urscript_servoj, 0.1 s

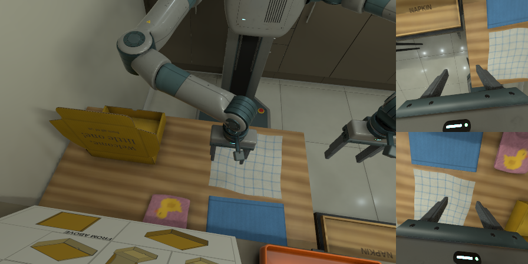R joints 85 22 -90 89 -94 88 -113, 645 -75 123, 0 0 -100, 0 -100 0, 87. L joints 98 48 -101 101 -86 84 -128, 612 291 175, -1 0 -100, 0 -100 0, 87. Torso joints 699. Base. Camera 989 -135 835, -52 -6 -85, -13 99 1
servoj([1.4884, 0.3891, -1.5776, 1.5497, -1.6464, 1.5312, -1.9788]) # right
rq_move(81) # right
servoj([1.7109, 0.8339, -1.7689, 1.7636, -1.4939, 1.4650, -2.2275]) # left
rq_move(81) # left
set_torso([0.699])
set_base([0.000, 0.000, 0.0000])

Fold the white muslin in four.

servoj([1.4665, 0.3891, -1.5859, 1.4935, -1.6658, 1.5044, -2.0245]) # right
rq_move(101) # right
servoj([1.6540, 0.7103, -1.7667, 1.6691, -1.5244, 1.4175, -2.1927]) # left
rq_move(101) # left
set_torso([0.700])
